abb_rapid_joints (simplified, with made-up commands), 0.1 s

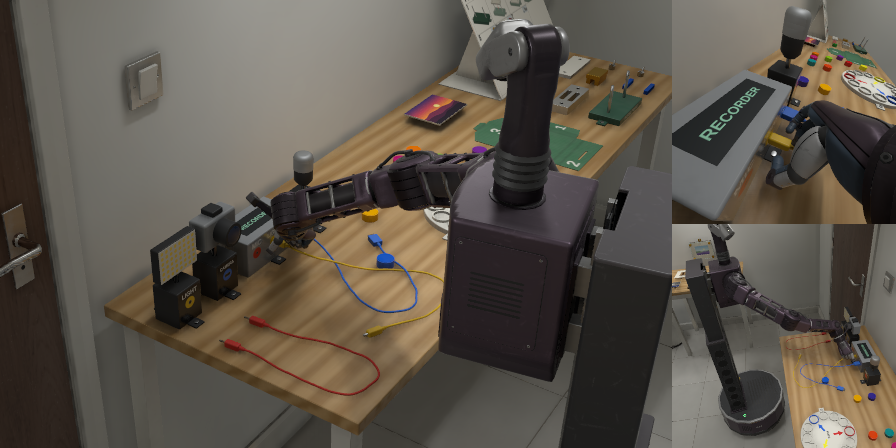R joints 57 41 -80 49 -150 64 -38, 592 -447 41, 46 -6 -89, -19 -98 -3, 22, tips 13 15 90, 14 64 91, 5 35 63, -8 34 51, -18 33 49. Torso joints 736. Base. Camera -152 1075 1128, 32 -79 -52, -92 -39 2
MoveAbsJ [56.7,41.1,-79.6,49.4,-150.2,63.6,-38.4], v10, fine, tool0;
g_MoveTo 22.0;
Set_thumb [13.3,15.1,90.4];
Set_index [13.7,64.1,91.5];
Set_middle [4.7,35.2,62.9];
Set_ring [-8.4,34.4,51.3];
Set_little [-17.8,32.5,48.8];
Set_torso [736.0];
Set_base [0.0,0.0,0.0];

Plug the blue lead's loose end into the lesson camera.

MoveAbsJ [56.8,43.9,-79.4,55.2,-150.1,66.9,-36.7], v300, fine, tool0;
Set_thumb [13.4,14.6,90.4];
Set_index [13.7,63.1,91.5];
Set_middle [5.5,36.5,62.0];
Set_ring [-8.4,32.9,54.2];
Set_little [-17.8,32.5,49.7];
Set_base [-0.1,0.0,0.0];
